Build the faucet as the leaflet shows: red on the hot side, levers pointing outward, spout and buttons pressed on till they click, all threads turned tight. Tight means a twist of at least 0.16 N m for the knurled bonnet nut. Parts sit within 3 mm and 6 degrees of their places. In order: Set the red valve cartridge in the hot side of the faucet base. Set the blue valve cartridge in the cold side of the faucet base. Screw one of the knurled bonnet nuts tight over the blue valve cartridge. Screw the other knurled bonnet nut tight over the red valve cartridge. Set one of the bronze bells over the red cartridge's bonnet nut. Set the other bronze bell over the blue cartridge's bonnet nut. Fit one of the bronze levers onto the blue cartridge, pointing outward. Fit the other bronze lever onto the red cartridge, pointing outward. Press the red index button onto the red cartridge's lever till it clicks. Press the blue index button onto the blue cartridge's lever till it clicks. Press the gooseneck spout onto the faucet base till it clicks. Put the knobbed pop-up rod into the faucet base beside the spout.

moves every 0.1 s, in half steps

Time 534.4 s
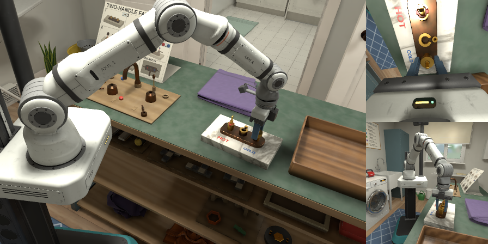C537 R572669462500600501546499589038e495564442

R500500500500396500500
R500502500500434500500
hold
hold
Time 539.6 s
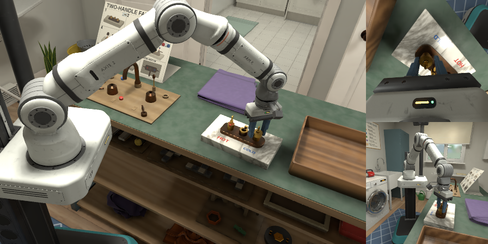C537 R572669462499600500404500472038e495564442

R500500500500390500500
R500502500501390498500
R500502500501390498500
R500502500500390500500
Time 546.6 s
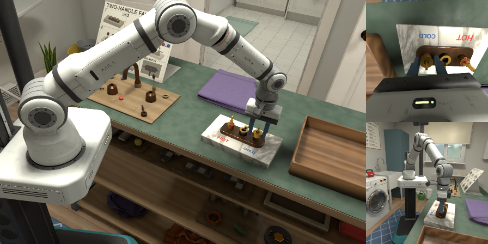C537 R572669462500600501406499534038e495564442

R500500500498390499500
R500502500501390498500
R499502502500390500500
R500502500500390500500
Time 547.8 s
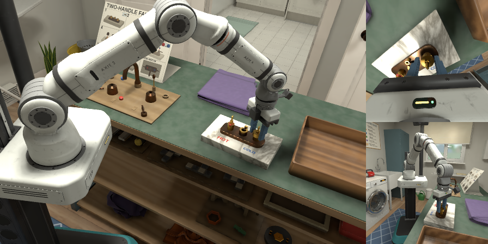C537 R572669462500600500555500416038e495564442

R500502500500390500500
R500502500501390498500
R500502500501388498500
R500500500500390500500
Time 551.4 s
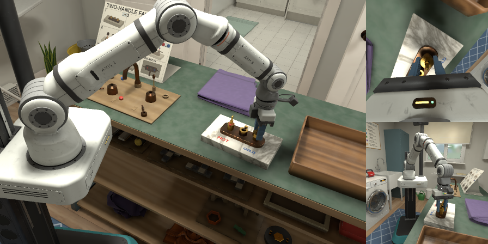C537 R573669462501600500491500400032e495564442

R491502501503610503500
R493502502503612503500
R493502502501612503500
R493502502501610503500
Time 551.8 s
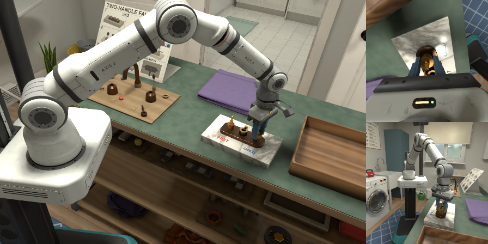C537 R573669461500600500420500440032e495565442

R492502504502610501500
R494502504502610501500
R494502504502610501500
R494502504502610501500
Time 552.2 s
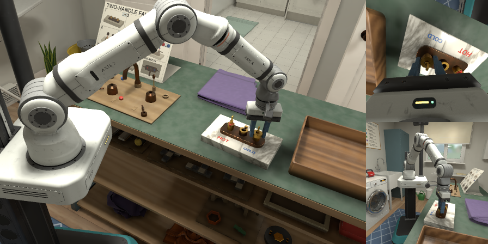C537 R572670461500600500402500518032e495565442

R497502503502610501500
R497502503502612501500
R497502503502604501510
R497502503502564501506
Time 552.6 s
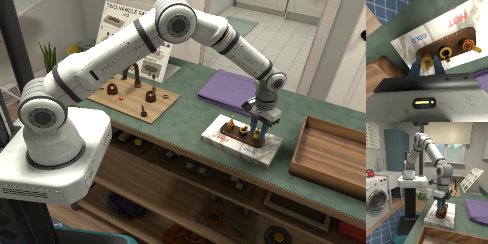C537 R572670461500600500446500584032e495564442

R499502502502522501500
R500502500
hold
R500502500500500500500
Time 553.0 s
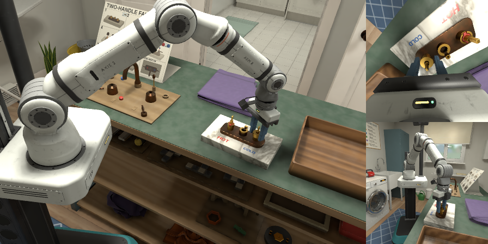C537 R572670462500600501454499589038e495564442

hold
hold
R500502500500458500500
R498502499500414500500
R498502499500398500500
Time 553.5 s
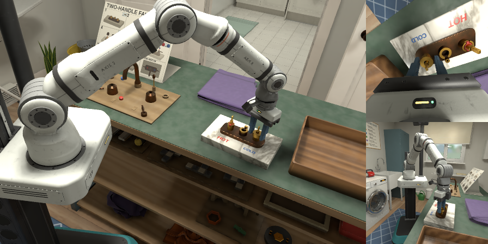C537 R572670462500600501429499571038e495564442

R500500500500398500500
R500500500500398500500
R500502500500398500500
R500502500501400498500
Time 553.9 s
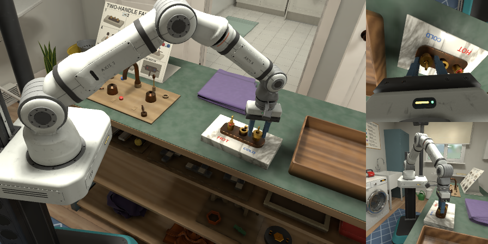C537 R572670462499600501400499502038e495565442

R500502500501400498500
R500502500500398500500
R500502500500398500500
R500502500500398500500
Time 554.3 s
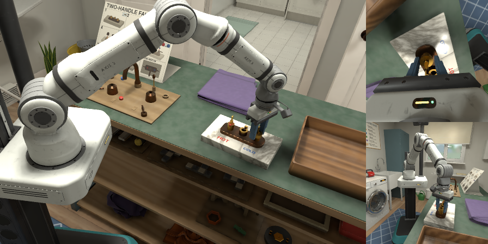C537 R572670462500600501427500432038e495565442

R498502499500398500500
R500502500500398500500
R500502500500398500500
R500502500501398498500
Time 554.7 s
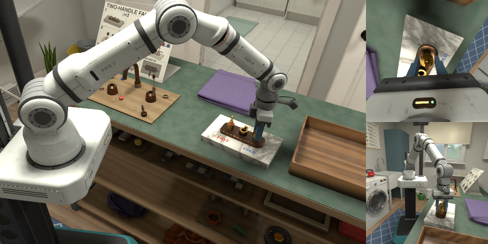C537 R572670462499600501495501400038e496565442

R498502499501398498500
R498502499498398499500
R500502500498398499500
R499502502500398500500
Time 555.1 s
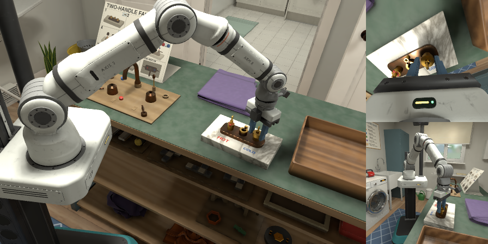C537 R572670462499600500558501419038e495565442

R500500500500400500500
R500502500501400498500
R500502500501406498500
R500502500500440500500
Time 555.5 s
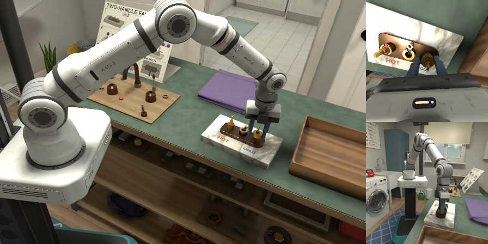C537 R572670462500600501599500489038e495564442

R500500500500478500500
R500502500
R500502500500500500462
hold
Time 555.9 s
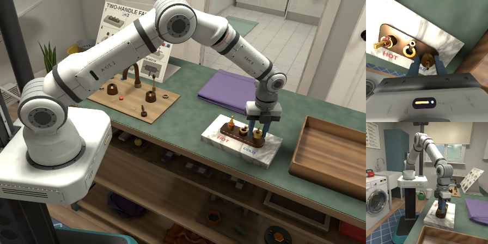C537 R572670462500600501600500499037e495565442

hold
hold
R496502499500508500500
R496502499500546500500
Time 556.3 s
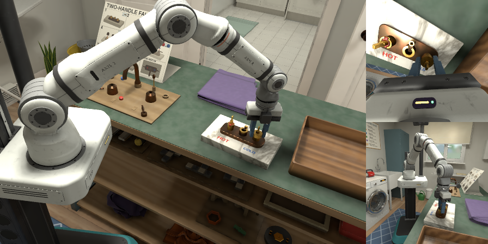C537 R572670462500600501600500497032e495565442

R496502499500588500500
R496502501499608502500
R496502501499612502500
R496502501499612502500
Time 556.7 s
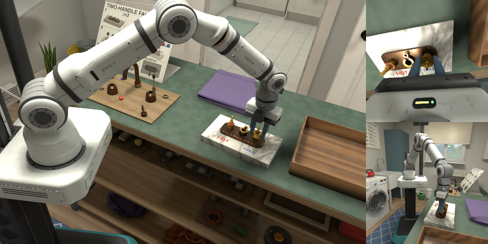C537 R573670462500600500573500431032e495565442

R496502501501610503500
R496502501502610501500
R496502501501612503500
R496502501501612503500
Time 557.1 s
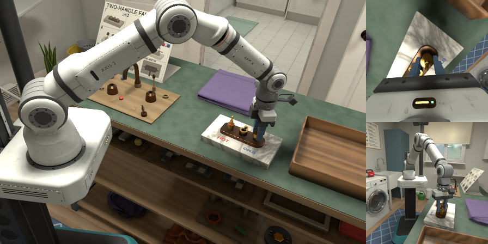C537 R573670462500600500499500400032e496565442

R496502501502612501500
R496502501502612501500
R496502501502604501500
R496502501502566501500
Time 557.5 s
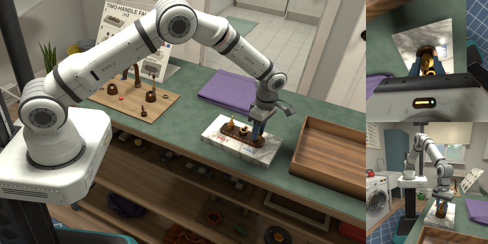C537 R573670462500600500427500432032e496565442

hold
hold
hold
R496502501502504501510
R496502501502504501509
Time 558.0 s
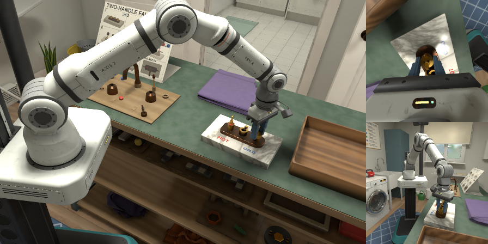C537 R572670462500600500421500438032e496565442

hold
hold
hold
hold
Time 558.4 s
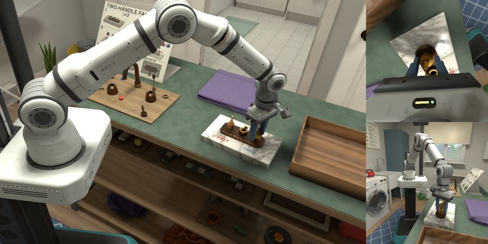C537 R572670462500600501420500440041e495565442

R495482503500498500500
R487462508500492500500
R463452524498482499500
R436454540498470499500
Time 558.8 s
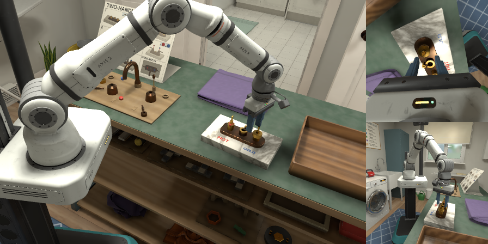C537 R566662465500600500427500432041e491559443

R422458553500464500500
R415462555499464502500
R413466556499464502500
R412470558500464500504
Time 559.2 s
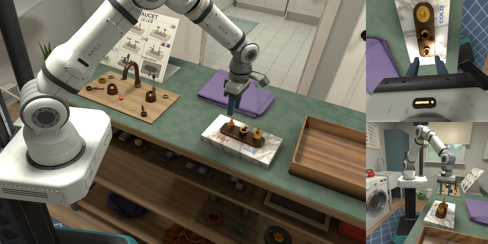C537 R548653477500600500448500415041e478546447

R412472558500464500500
R412474558499462502500
R411476560499462502500
R411478560500464500500
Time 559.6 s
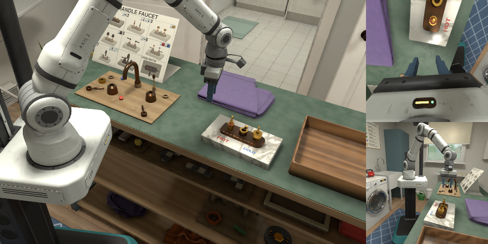C537 R529647490500600500474500403045e465538451

R410478557502464501500
R410480557501464503500
R409482559499464502500
R409484559500462500500
